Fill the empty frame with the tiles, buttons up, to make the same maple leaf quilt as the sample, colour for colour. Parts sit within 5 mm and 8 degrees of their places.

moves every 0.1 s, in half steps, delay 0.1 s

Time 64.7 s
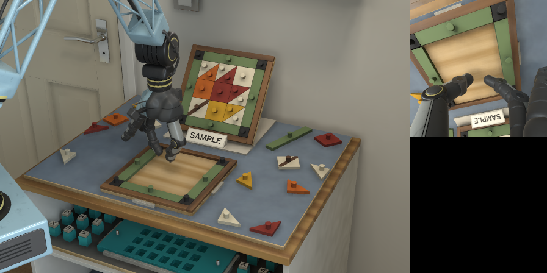C528 R475697600500600500435500576020t500477676i530619662m500521678r470624657e439540535

R630500467500532500500i500503497
R628498468499532498500i500503497e552528485
R628498472499532498500i500504497
R630500476499532498500
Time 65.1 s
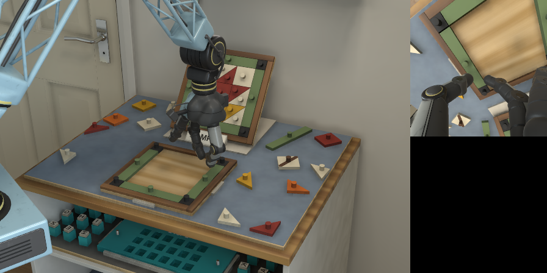C528 R501697594499600500454500589020t500477676i530616664m500521678r470624657e450545531

R632500481499532498500
R630502491501532497500i500505496
R632502499501532497500i500505496
R628502516499532498500i500504496
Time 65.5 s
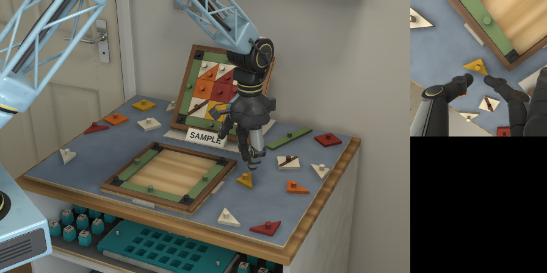C528 R525698592499600500473500596020t500477676i530621660m500521678r470625657e459552532

R621504539500532500500
R595506562501530497500i500503497
R557506577501526497500
R523502575501520497500
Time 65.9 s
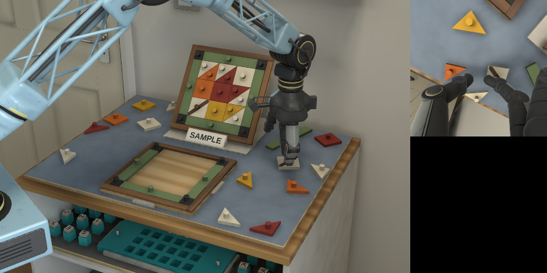C528 R548699602499600500497500600020t500477676i530622660m500521678r470625657e472568541

R503502560501512497500
R496500535501506497500
R496500515
hold
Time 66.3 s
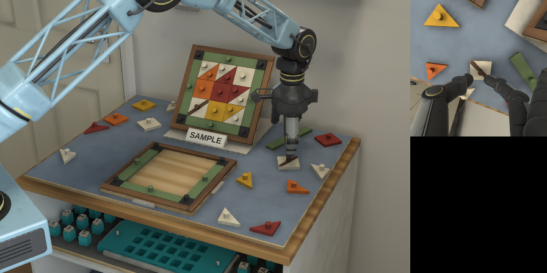C528 R549699610500600500503500600021t500477676i530622659m500521678r470625657e472571546

R500500500500500500500
hold
hold
R502518504
